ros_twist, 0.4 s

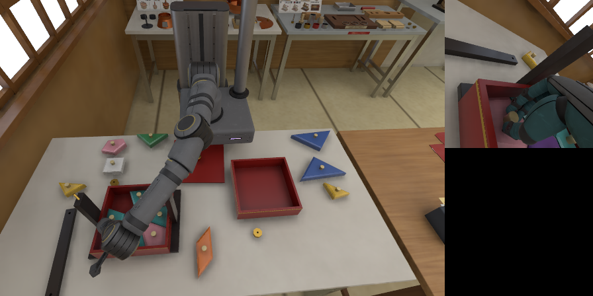R 494 -305 55, -3 -9 -100, -75 -66 8, 9, tips 13 26 104, 21 48 106, 6 47 105. Base. Camera 747 -20 754, -63 9 -77, 10 99 4

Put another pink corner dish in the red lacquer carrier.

twist: {linear: {x: -0.052, y: 0.018, z: 0.093}, angular: {x: 0.00, y: 0.00, z: 0.15}}
gripper: {position: 0.031}
thumb: {thumb_x: -0.001, thumb_y: -0.027, thumb_z: 0.001}
index: {index_x: -0.001, index_y: 0.031, index_z: -0.002}
middle: {middle_x: 0.000, middle_y: 0.034, middle_z: -0.001}
cmd_vel: {linear: {x: 0.000, y: 0.000}, angular: {z: 0.000}}
